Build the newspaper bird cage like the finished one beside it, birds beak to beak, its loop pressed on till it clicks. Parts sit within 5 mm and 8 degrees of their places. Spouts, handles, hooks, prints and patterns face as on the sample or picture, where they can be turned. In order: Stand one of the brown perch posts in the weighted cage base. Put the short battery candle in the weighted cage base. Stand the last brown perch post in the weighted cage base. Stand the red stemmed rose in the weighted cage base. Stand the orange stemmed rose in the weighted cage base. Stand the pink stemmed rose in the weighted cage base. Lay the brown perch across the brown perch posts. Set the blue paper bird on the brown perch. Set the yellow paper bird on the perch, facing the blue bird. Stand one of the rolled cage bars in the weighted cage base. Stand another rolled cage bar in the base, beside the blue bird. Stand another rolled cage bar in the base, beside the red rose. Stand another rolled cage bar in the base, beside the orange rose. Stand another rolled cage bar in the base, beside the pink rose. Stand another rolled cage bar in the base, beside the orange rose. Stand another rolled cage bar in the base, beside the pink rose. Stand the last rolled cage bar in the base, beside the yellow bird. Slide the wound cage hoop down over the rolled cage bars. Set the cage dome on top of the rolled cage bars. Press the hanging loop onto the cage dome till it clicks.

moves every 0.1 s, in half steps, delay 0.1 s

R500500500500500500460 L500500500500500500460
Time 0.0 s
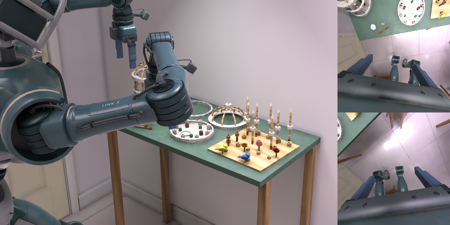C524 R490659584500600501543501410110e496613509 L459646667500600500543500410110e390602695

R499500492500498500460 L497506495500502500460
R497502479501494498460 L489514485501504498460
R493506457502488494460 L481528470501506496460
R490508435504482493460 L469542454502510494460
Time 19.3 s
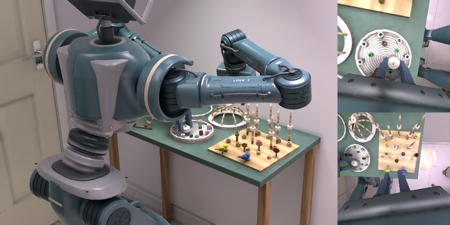C524 R548669634510597521589501454023e572626553 L507712672516597480423499436031e442633726

hold
L500500500
hold
L500502500
L500504500
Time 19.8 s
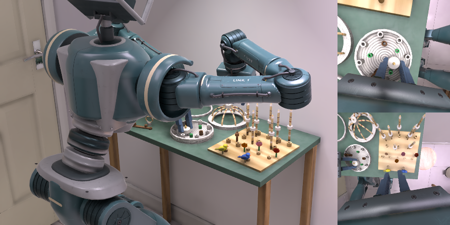C524 R548669634510597521589501454023e572626553 L507713672517597480423500436031e441634726

L500506500
L500508500
L500508500
hold
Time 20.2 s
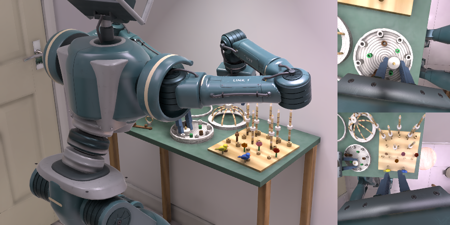C524 R548669634510597521589501454023e572626553 L507714672517597480423500436031e442635726

L500502500
hold
hold
L500500500500500500509
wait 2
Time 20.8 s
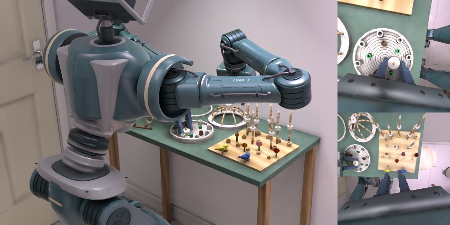C524 R548669634510597521589501454023e572626553 L507714672517596480423500436040e442635726

hold
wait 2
R502500507499504502500 L500482500
R504502517496508502500 L500464500
R505522531495516503500 L499454504498492499500
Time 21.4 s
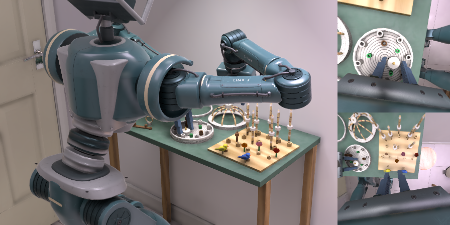C524 R549669635510598520588501452023e573626556 L507711672517596480423500436040e441633726

R504544544492524506500 L494452510495484496500
R504562554489530506500 L478454526492472493500
R505572558488534508500 L463458545492460491500e409478522
R505578552489534509500 L450464560492452488500e386484518
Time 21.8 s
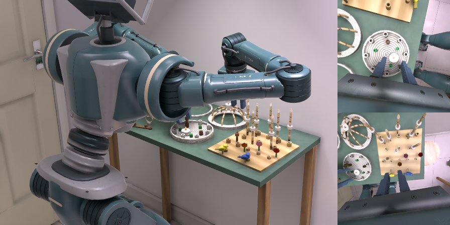C524 R550680645508599511577500436023e576629572 L504701677524595479435500424040e428628730

R504580544491534511500 L442472569491448486500e369496510
R501574530492530509500 L438480574492446485500e364506498
R500562518496524507500 L439484576493446486500e366508486
R499544507498516506500 L439484576496448486500
